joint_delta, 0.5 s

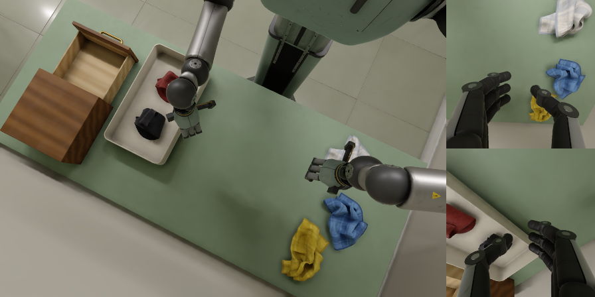R joints -15 7 -11 123 11 -99 -48, 387 -206 942, 13 -1 -99, 64 77 8, 27, tips 0 -23 145, 23 21 147, 0 21 147, -23 21 147. L joints 92 57 -119 131 -67 -18 70, 351 258 1011, 1 -1 -100, 1 100 -1, 34, tips 0 26 145, 23 -25 147, 0 -25 146, -23 -25 146. Torso joints 926. Base. Camera 508 -5 1783, -12 -6 -99, -46 89 0

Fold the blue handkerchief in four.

R504498489496498497507501t500500500i500500500m500500500r500500500 L500500500500500500500499t500500500i500500500m500500500r500500500
